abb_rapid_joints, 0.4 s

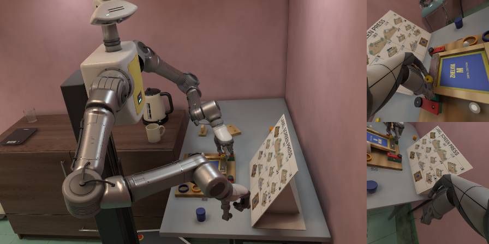R joints -9 70 -7 121 75 -51 -18, 465 -441 151, 0 0 -100, 74 67 0, 17, tips 16 27 122, 17 75 123, 7 47 80, -11 43 71. L joints 37 40 -76 121 26 -55 29, 461 15 76, 2 2 -100, -47 88 1, 8, tips 17 -34 121, 19 -69 123, 7 -47 69, -11 -45 61. Torso joints 909. Base. Camera 400 -1259 922, -7 89 -45, 99 3 -11
T_ROB_R: MoveAbsJ [-9.4,69.7,-6.6,120.8,75.2,-51.4,-18.1], vmax, fine, tool0;
T_ROB_R: g_MoveTo 17.2;
T_ROB_R: Set_thumb [15.9,27.4,121.8];
T_ROB_R: Set_index [17.3,74.6,123.2];
T_ROB_R: Set_middle [6.9,46.9,79.9];
T_ROB_R: Set_ring [-10.7,43.4,71.2];
T_ROB_L: MoveAbsJ [36.6,39.8,-75.6,120.6,25.6,-54.6,29.2], vmax, fine, tool0;
T_ROB_L: g_MoveTo 7.6;
T_ROB_L: Set_thumb [17.1,-34.5,121.5];
T_ROB_L: Set_index [18.7,-69.2,123.4];
T_ROB_L: Set_middle [7.2,-47.4,68.9];
T_ROB_L: Set_ring [-10.7,-45.0,61.2];
Set_torso [909.3];
Set_base [0.0,0.0,0.0];

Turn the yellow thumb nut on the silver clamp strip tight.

T_ROB_R: MoveAbsJ [-9.6,69.7,-6.4,120.9,75.2,-51.3,-18.1], vmax, fine, tool0;
T_ROB_R: Set_thumb [16.5,28.0,121.8];
T_ROB_R: Set_index [16.9,74.6,123.2];
T_ROB_R: Set_middle [6.9,46.9,80.0];
T_ROB_R: Set_ring [-10.7,43.4,70.8];
T_ROB_L: MoveAbsJ [62.3,42.4,-92.6,113.8,75.4,-34.9,-23.3], vmax, fine, tool0;
T_ROB_L: g_MoveTo 0.0;
T_ROB_L: Set_thumb [18.1,-47.3,117.6];
T_ROB_L: Set_index [21.0,-54.2,117.2];
T_ROB_L: Set_middle [7.2,-47.8,68.4];
T_ROB_L: Set_ring [-10.7,-46.5,60.0];
Set_base [-0.1,0.1,0.0];
